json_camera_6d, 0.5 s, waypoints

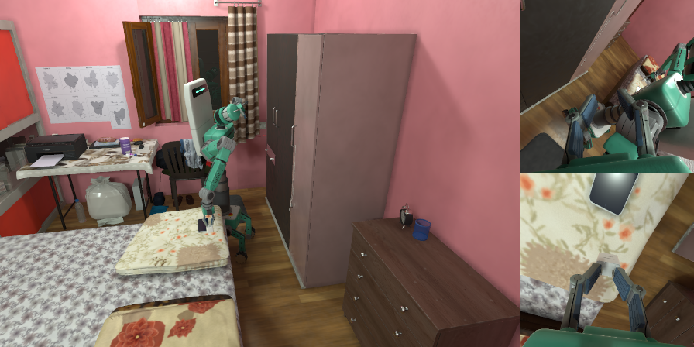R -332 328 2050, 1 91 41, 93 -16 34, 23. L -148 -532 2925, 35 78 -52, -39 -39 -84, 34. Base. Camera 1892, 0 -91 -41
{"right": {"position": [-0.332, 0.328, 2.050], "rotation": [-0.370, -0.376, 0.849, 0.929, -0.157, 0.335], "gripper": 0.023}, "left": {"position": [-0.148, -0.532, 2.925], "rotation": [0.852, -0.496, -0.167, -0.389, -0.388, -0.835], "gripper": 0.034}, "base": [0.000, 0.000, 0.000]}

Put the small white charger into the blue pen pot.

{"right": {"position": [-0.416, 0.219, 2.017], "rotation": [-0.378, -0.376, 0.846, 0.926, -0.160, 0.343], "gripper": 0.000}, "left": {"position": [-0.148, -0.533, 2.926], "rotation": [0.852, -0.497, -0.166, -0.389, -0.390, -0.834], "gripper": 0.034}, "base": [0.000, 0.000, 0.000]}
